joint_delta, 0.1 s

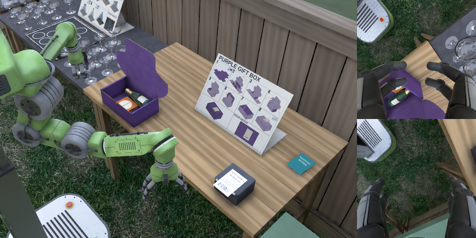R joints 58 -25 96 39 56 -142 33, 295 -535 925, -1 0 -100, 82 -57 -1, 126, tips 18 -74 147, 18 74 147, -18 74 147, -18 -74 147. L joints 11 -34 87 65 56 -140 -86, 460 265 926, 14 0 -99, 63 77 9, 36, tips 18 26 131, 18 -26 131, -18 -26 131, -18 26 131. Torso joints 694. Base. Camera -207 -1151 2033, 49 53 -69, 73 -68 0

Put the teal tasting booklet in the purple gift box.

R501502498499500500499500t500500500i500500500m500500500r500500500 L499500500500500500501501t500500500i500500500m500500500r500500500 B500498501
